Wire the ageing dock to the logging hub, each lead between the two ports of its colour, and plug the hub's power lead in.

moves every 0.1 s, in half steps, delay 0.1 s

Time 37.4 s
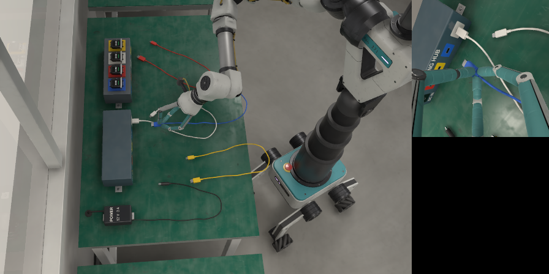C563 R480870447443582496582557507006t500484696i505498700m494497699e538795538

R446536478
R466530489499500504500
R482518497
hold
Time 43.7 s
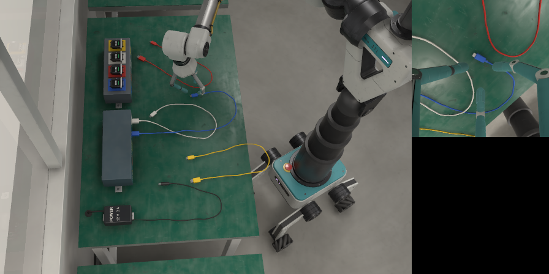C563 R510868485522597506593477527045t500471700i525514700m475515699e543776556

R512530507
hold
hold
hold
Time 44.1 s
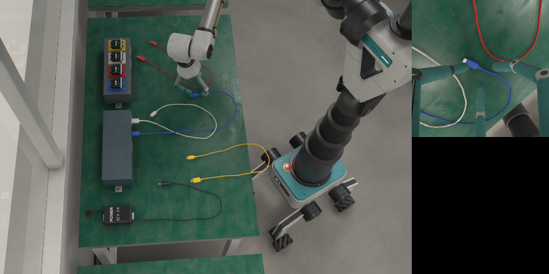C563 R513875488522597507593477527045t500471700i525514700m475515699e544777557

R503498500
hold
R503498500
R503502500
R504510501
R506516499500502500500
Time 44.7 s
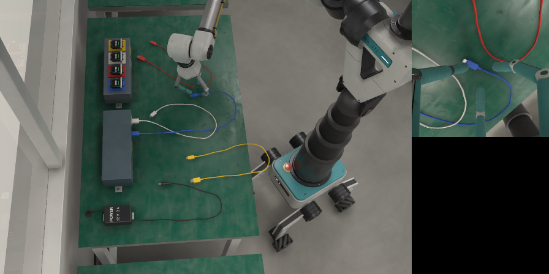C563 R513876488522597507593477527045t500471700i525514700m475515699e544778557

R506522499
R504522498
R503520500
R503516500
